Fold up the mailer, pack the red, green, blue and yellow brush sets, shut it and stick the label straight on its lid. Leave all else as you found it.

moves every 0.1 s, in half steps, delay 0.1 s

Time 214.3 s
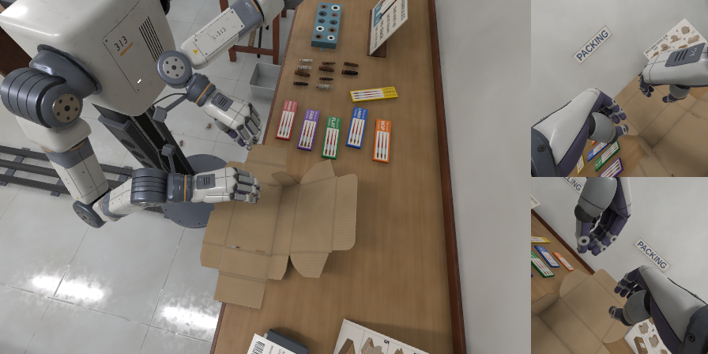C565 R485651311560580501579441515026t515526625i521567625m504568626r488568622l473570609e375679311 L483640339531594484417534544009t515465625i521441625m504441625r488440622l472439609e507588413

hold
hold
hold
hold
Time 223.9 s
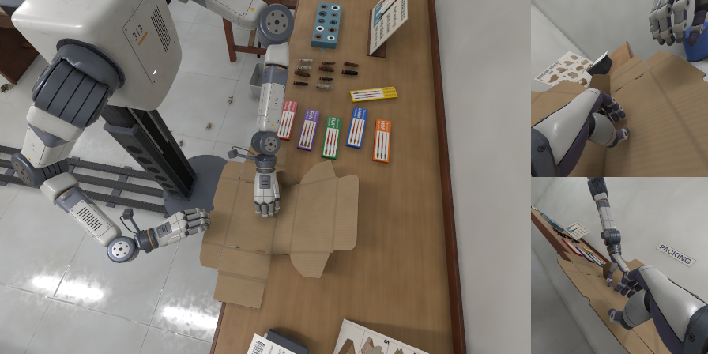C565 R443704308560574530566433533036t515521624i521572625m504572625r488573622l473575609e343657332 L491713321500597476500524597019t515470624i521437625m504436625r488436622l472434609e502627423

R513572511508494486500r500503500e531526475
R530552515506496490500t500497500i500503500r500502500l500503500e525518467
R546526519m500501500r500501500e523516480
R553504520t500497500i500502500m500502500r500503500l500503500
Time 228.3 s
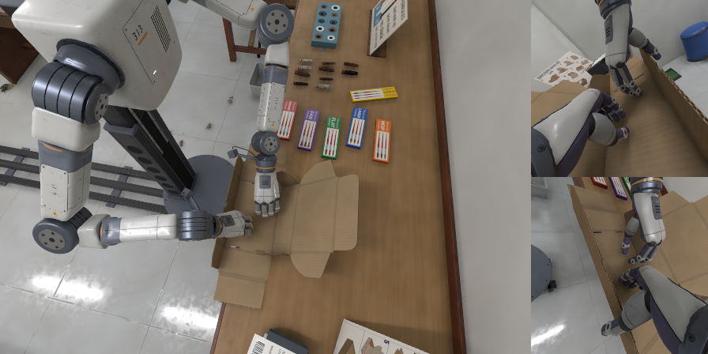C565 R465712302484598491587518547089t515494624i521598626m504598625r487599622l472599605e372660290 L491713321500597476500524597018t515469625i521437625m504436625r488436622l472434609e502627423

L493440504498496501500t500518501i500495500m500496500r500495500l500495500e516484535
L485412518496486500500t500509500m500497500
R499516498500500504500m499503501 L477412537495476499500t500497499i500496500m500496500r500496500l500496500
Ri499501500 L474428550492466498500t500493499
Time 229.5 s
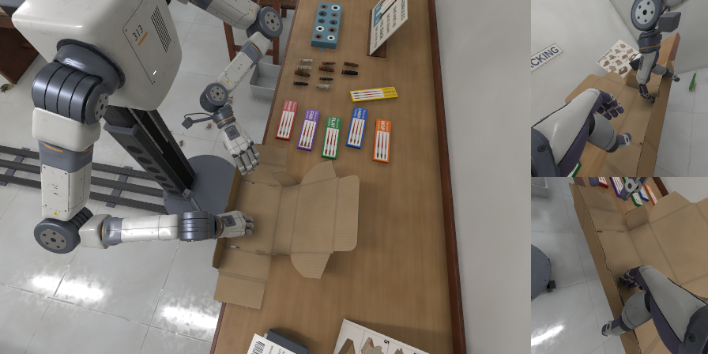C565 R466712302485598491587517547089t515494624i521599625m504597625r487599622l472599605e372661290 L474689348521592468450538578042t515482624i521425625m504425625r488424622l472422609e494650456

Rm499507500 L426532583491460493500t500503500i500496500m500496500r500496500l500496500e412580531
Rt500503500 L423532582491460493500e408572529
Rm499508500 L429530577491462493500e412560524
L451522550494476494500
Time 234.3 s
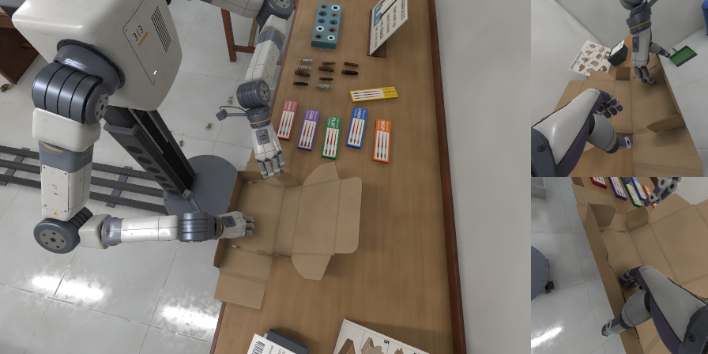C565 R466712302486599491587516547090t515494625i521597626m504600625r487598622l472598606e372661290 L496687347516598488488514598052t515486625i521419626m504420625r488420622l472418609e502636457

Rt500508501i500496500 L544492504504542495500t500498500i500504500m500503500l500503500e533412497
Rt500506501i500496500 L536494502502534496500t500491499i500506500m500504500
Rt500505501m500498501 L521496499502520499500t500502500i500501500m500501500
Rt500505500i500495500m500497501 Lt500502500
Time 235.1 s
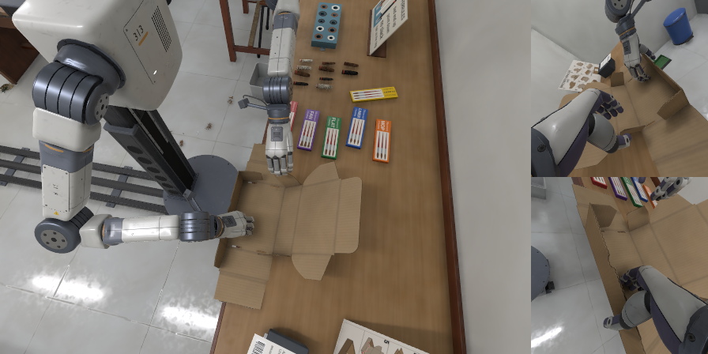C565 R467713302486599492587516547076t516504626i521592625m503599624r487592622l473593608e372661290 L504685348515598486514512598043t515482624i521424625m504424625r488423622l472421609e508619457

Rt499498499i500499500
Rt499497499m501497501 L502512496t500499500i500501500r500502500l500502500
Rr500499500 L511538491t500493499i500504500m500502500
Rm501496501r500498500l499501500 L517562485500502500500t500499500i500501500r500504500l500504500
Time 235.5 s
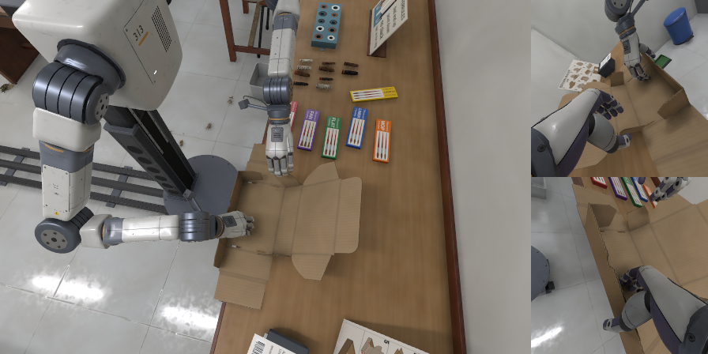C565 R467713302486599492587516547079t516501625i521591625m503599624r487589622l473588609e372661290 L504686347515598486514511598043t515482624i521425625m504424625r488424622l472422609e508620457

L521574485t501491499i500505500m500503500
L517568485t500500501i500502500l500503500
L512554488t500498500i500504500m500504500r500503500l500503500
Rt500499500 L508542490t499498500i500504500m500504500r500505500l500505500
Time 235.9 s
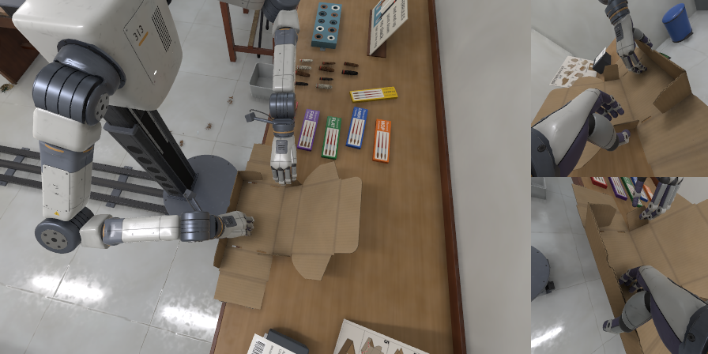C565 R467713302486599492587516547080t515500625i521591625m504599624r487588622l472589609e372661290 L508699345515598486515511598034t515476624i521429625m504427625r488428622l472426609e507625452

L507536491t500497500i500504500m500504500
L506532494t500499500i500501500m500500501e498506485
Lt501491498i500505499m500502499e499502491
L503508498t500499500i500501500m500501500
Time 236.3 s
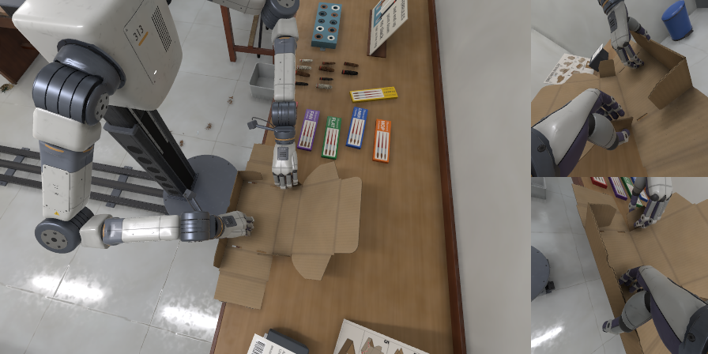C565 R467713302486599492587516547081t516499625i521591625m504599624r487588622l472589609e373661290 L509706344515598486515511598028t515474624i521433625m504430625r488432622l472431609e506629449

Lt500492498i500505499m500503499
Lt499501501i500501500m500504500r500503500l500502500
L501500497t500498500i500502500m500501500
L500500496t500503502i500499501m500501501l500502500
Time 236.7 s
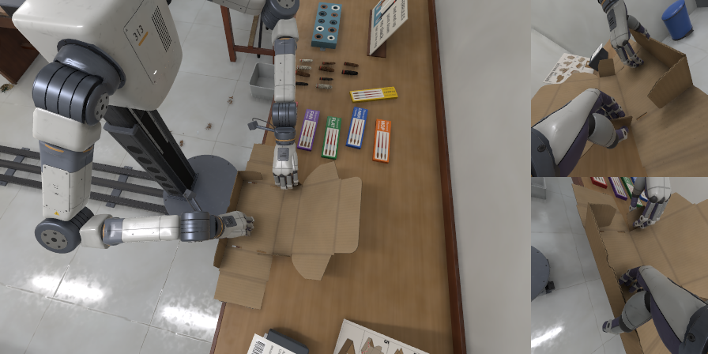C565 R467713302486599492587516547081t516499625i521591625m504599624r487588622l472589609e373661290 L509706344515598486515512598019t515469623i521437625m504434625r488434622l472432609e506629449

Lt501496499i500502500m500501500
Lt500500501i500501500m500502500r500502500l500502500
Lt500496499i500502499l500503500
Lt501488497i500506498m500503499r500502500
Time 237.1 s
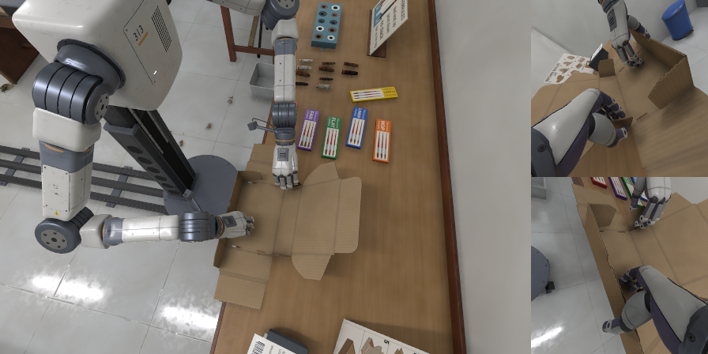C565 R467713302486599492587516547081t516499625i521591625m504599624r487588622l472589609e373661290 L509706343515598486515512598017t515468624i521438625m504435625r488436622l472434609e506629449

L501500497t500499500i500499500m500500501
Lt500495499i500502500m500502500
Lt501490497i500505499m500503499
Lt501487495i500508498m500505498r500503500l500502500
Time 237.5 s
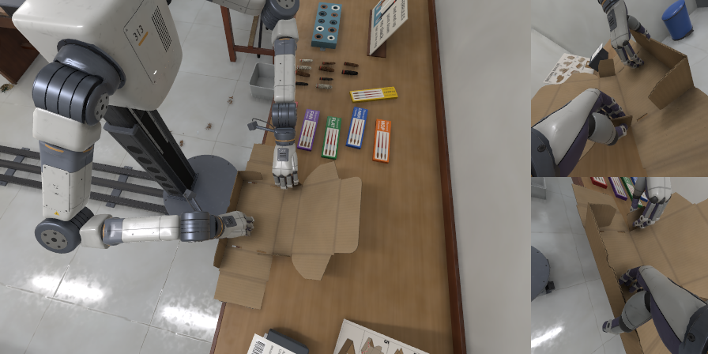C565 R467713302486599492587516547081t516499625i521592625m504599624r487588622l472589609e373661290 L509706343515598486515512598008t516462623i521440624m504437625r488438622l472436609e506629448

L501502497t501486494i500508497m500505498r500505500l500505500
Lt500494497i499505498m500502499
Li499506499m500502500r500503499l501501500
Li500505499m500501500r500503499l501502500
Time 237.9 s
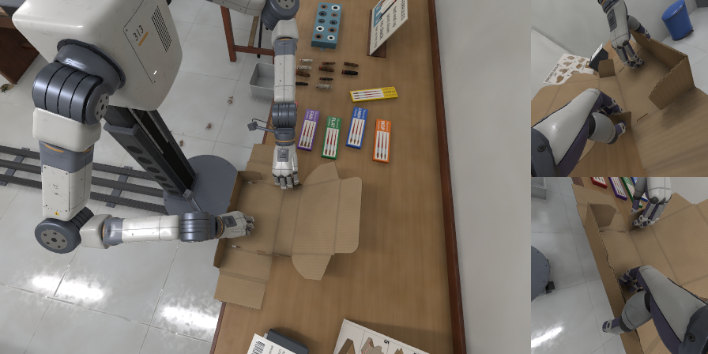C565 R467713302486599492587516547081t516499625i521592625m504599624r487588622l472589609e373661290 L509706343515598486515512598000t516457621i521443623m504441624r488440622l472439609e506629448

Lt502486494i500508497m500502499r500504499
L501502497t503480490i500511495m500504498
Lt503477489i499512495m500505498r501505498l501502499
L500500496t503477488i499513494l501503499
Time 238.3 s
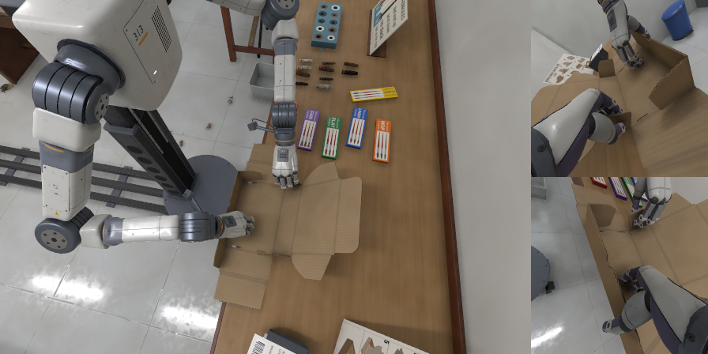C565 R467713302486599492587516547081t516499625i521591625m504599624r487588622l472589609e373661290 L509706343515598486515512598000t516456621i521444624m504442623r487441622l472439610e506629448

L501500497500500500500t503477488i499514494m501505498
Lt503477488i499515494m501506498l500502500
L497504499499500494500
R494512497499496505500 L487506498498498480500t503476488i498516493e477552520
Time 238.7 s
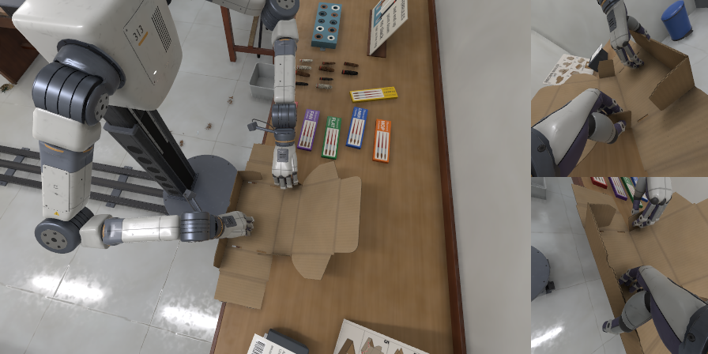C565 R467713302486599492587516547081t516499625i521591625m504599624r487588622l472589609e373661290 L508706343515598486516512598000t516456621i521444624m504442624r488441622l472439609e506629448

R494512497499494505500 L482510497495496468500e460584531
R494512494499494505500 L480512498494494462500i499517493m500506498l501503499
R495512496500494507500 L481512500494492459500
R495512496500492507500 L482514501493492457500
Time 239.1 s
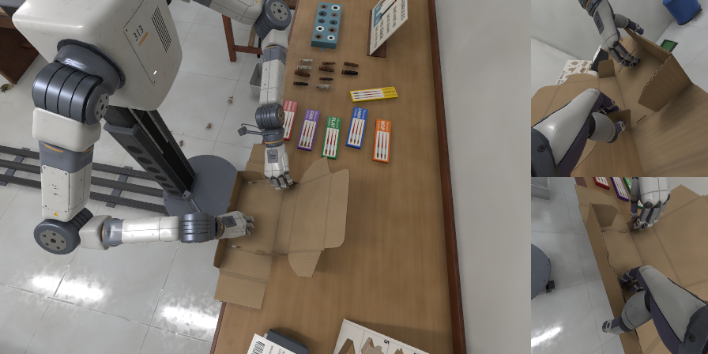C565 R466713302486599491585516549081t516499625i521592625m504598624r487588622l472589609e373660289 L506707342535592483516511598000t516455621i519443625m504442624r488442621l472440609e500641452

R494512494499492505500 L484516500493492457500
R494514494499492505500 L485516502492494458500
R494514494499494505500 L486518504494494459500
R497512495499494505500 L486518504494494459500
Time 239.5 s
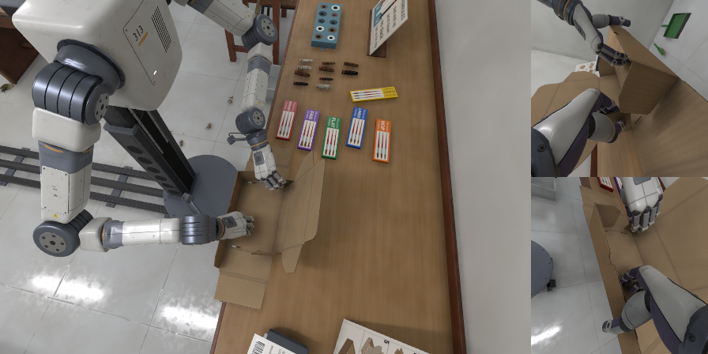C565 R467713301487599490583516553082t516499625i521593625m504598624r487588622l472589609e373659288 L503708342559579481516512598000t516455621i519444625m504442624r488441621l472440609e489655455

R497512495499494505500 L488518503498494462500
L491514501515496470500
L495510499530498480500
L495508496538500485500i501518492m500507497l500502500
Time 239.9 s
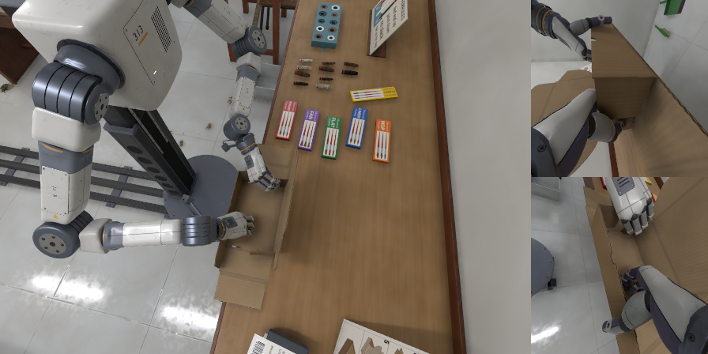C565 R467713301487599490581516556082t516499625i521593625m504598624r487588622l472589609e374659287 L501710343575565486515504599000t516455621i519443625m504442624r488442621l472441609e480664454

L494512497537500488500i501520491m500507497r500502499l500501500e519484449
L494516497527500491500
L496518498516500495500t502475487i499519491m500504498r500501500l500501500
hold
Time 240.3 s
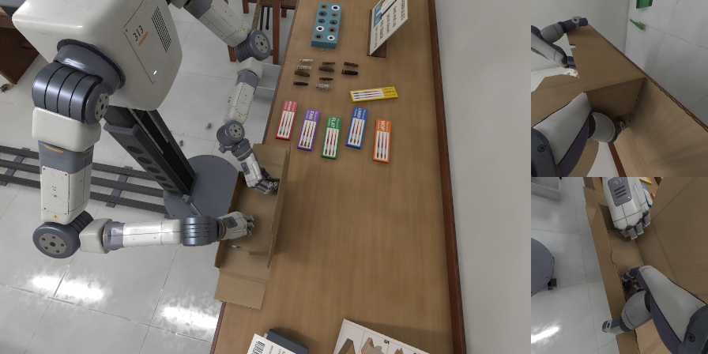C565 R467713301487599490581516556081t516499625i521593625m504598624r487588622l472589609e374659287 L500712343580560499515482597000t515456622i516443624m504445624r488445620l472442609e483661446

Li503520491m501504499
hold
hold
Li496519491m500502499r500501500l501501500
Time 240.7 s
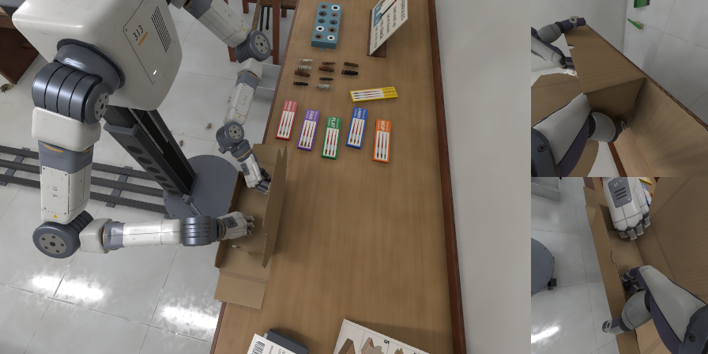C565 R467713301487599490581516556081t516499625i521593625m504598624r487588622l472589609e374659287 L500712343580560499515481597000t518456622i524444625m504445624r488446620l472443609e483661444

hold
Rt499500500
R494490497t499499500i500500501m500498502r500502500l500502499
R494462497t499498500i500502501m500499502r500507500l500506498
R496428493502502496500t500497500i500505500m500501501r500510500l500507497
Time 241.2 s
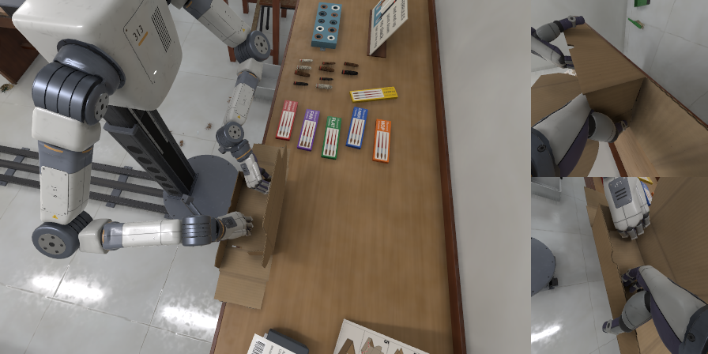C565 R466711301486598490581518556081t515498625i521593626m504597625r487589622l473589609e374659287 L500712343580559499515482597000t518457622i524444625m504445624r488446620l473444609e483661444

R497408488508508486500t500501500i500502500m500499500r500506500e471478494
R492412482511510480500t500505501i500498500e455482510
R484428477512512477500t500501500i500499500r500499500l499501500
R477454472512512477500t500503500i500499500r500497500
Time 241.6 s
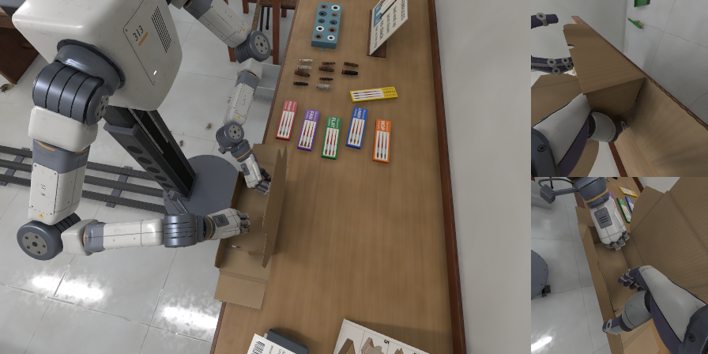C565 R465695299495600495585507553081t515500625i521595626m504596626r487596622l473593608e369655285 L500712343580559499515482597000t518457622i524444625m504445624r488446620l473444609e483661445

R471474466512512477500t500514501i500494501m500496500r500495500l499500500
R466494462512510477500t500502500i500496500m500495500l500499500
R462504460513510478500t500500499r500496500l500496501
R459510459511510480500t500497499i500499499m500495500r500496500l500497501
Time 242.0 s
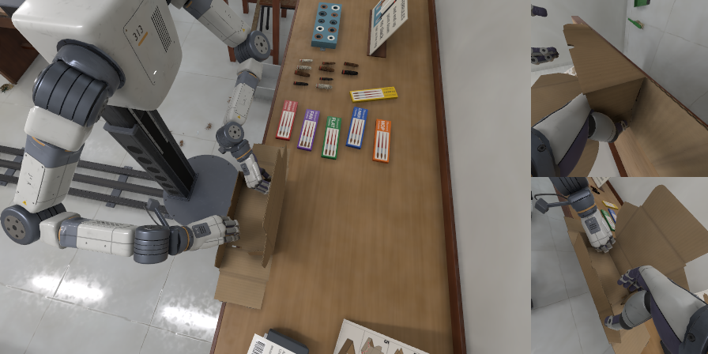C565 R460690293511599503588489546070t515506626i521590626m504592626r487592622l472592608e357653293 L500712343580559499515482597000t518457622i524444625m504445624r488446620l473444609e483661445

R458512457510512478500t500500499i500498499m500495499r500496500l500496501
R458514460510512478500t500503500i500496500m500495500r500496500 Lt499474486i495520491m500501500r500501500l500501500
R458514460510512478500t500504500i500495500m500495500r500496500l500495500
R459512459510510478500t500504500i500494500m500495500r500496500
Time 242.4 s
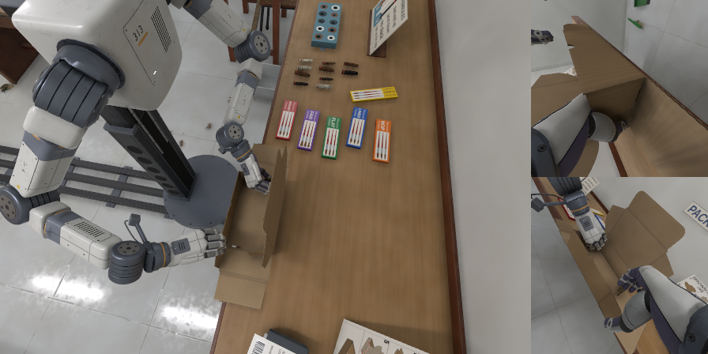C565 R452692285526596509588473538066t515506625i521587625m504586625r488586622l473587609e349653305 L500711343581559499515482597000t518457622i525444625m504445624r488447620l473445609e483661445

R459512459511510480500t500504500i500495500m500495500r500495500l500495500 L499514503504500502500
R459512459511510480500t500504500i500495500m500496500r500495500l500497500
R461514461511510480500t500504500
R472510472507508484500t500504500 Li494521490r500501500l500501500
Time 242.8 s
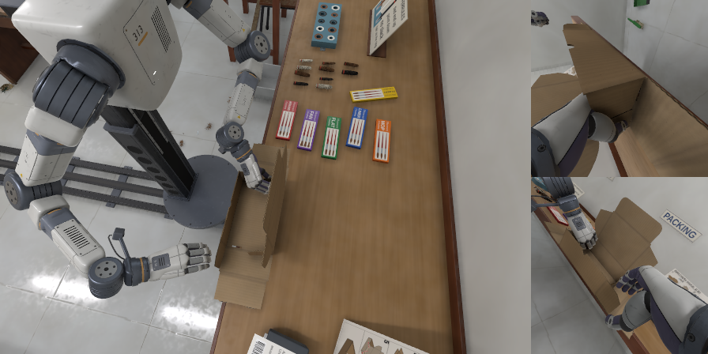C565 R444694278540591513586458530055t515511625i521580625m504580625r488581622l473582609e346656315 L500711343580559500514481597000t518457622i526444625m504445624r488447620l473445609e483661444

Ri500498500m500499500
Ri501500500
hold
Ri500501500 L503508501
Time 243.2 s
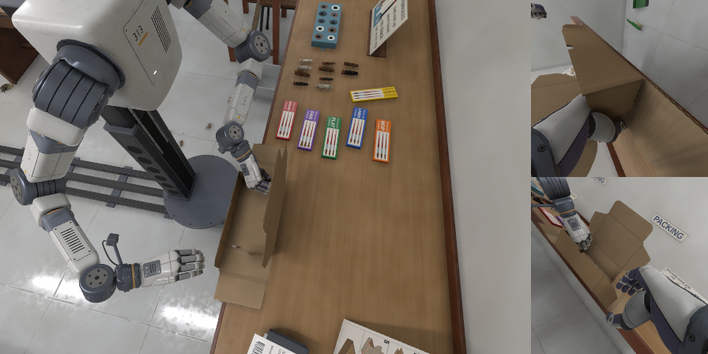C565 R442695275545588514584453526050t515514625i521579625m504579625r488580622l473582609e347657318 L499712343579561500515481597000t515456622i518443625m504445624r488448620l473446609e483661444

hold
hold
R500500500
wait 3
R506548499503500494500m500501500r500501500l500501500
R511594498505500485500i500501500 Lt504475487i502521490r500501500l500501500
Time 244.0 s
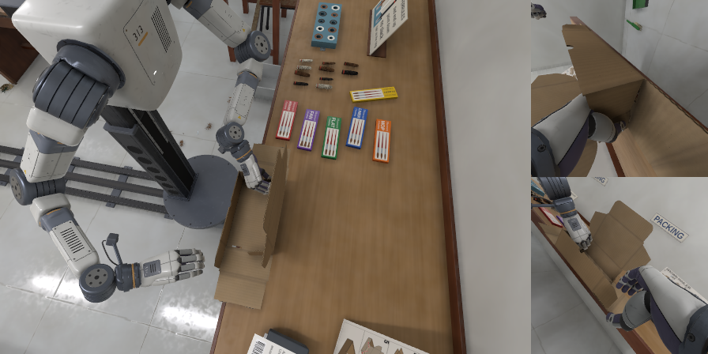C565 R442695276545588514584453526050t515514625i521579625m504579625r488580622l473582609e346657318 L499712343579561500515480597000t515456622i518443625m504444624r488448620l473446609e483661444

R518620499507500480500l500501500
R524608497506500483500m500501500
R544568495503502494500
R560522492499504505500t500498500i500502500m500502500r500502500l500502500
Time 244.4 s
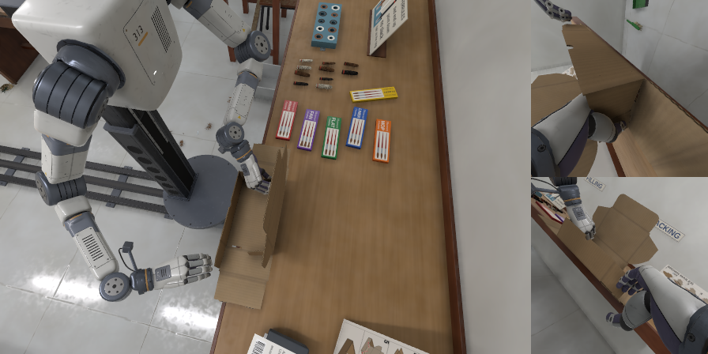C565 R445713275555582517578443524051t515514625i521580625m504580625r488581622l473583609e357666321 L499712343580561500515480597000t515456622i519443625m504445624r488448621l473447609e483661444

R566488498493504520500
R560474511490504531500t500496500i500503500m500504500r500503500l500503500
R547468525489504537500m500505500
R538464533488504539500t500496500i500504500m500508500r500504500l500504500
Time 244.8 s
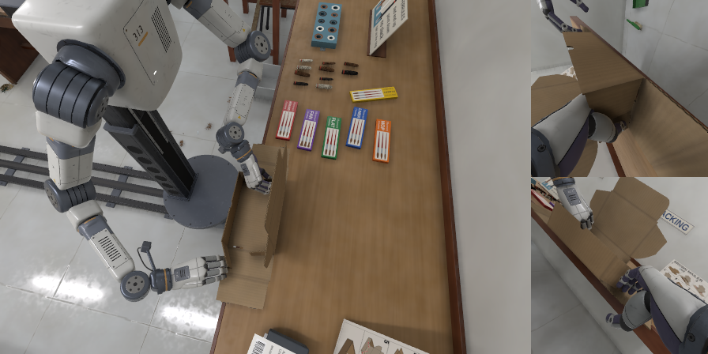C565 R456714275546588514584452524055t515512625i521582625m504581625r487583622l473585609e360668317 L500712343580561500515480597000t516456622i519443625m504445624r488448621l473447609e483661444

R529464541489506541500m500507500
R522466550490508538500t500496500i500506500r500505500l500504500
R512474560493514532500i500507500
R501484569495518524500t500495500i501509500m500502500r500504500l500503499
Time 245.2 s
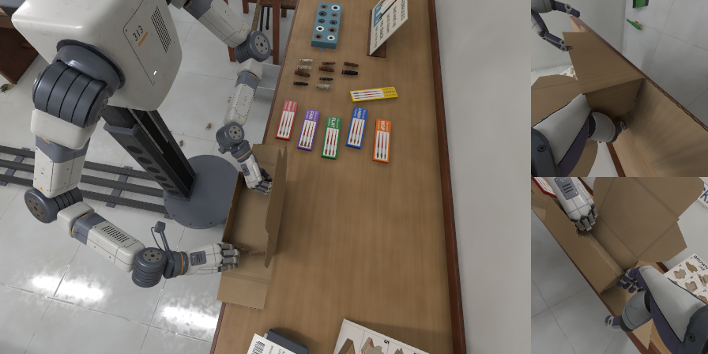C565 R461708282522597505595477523064t515508625i521585625m504589625r487587622l472590609e357662308 L500712343580561500515480597000t516456622i519443625m504445624r488448621l473447609e483661444

R486492571497522515500
R474496566499522510500i501505499
R479498543500516507500
R490496518499508503500t500498500i501502500m500503500r500503500l500502499
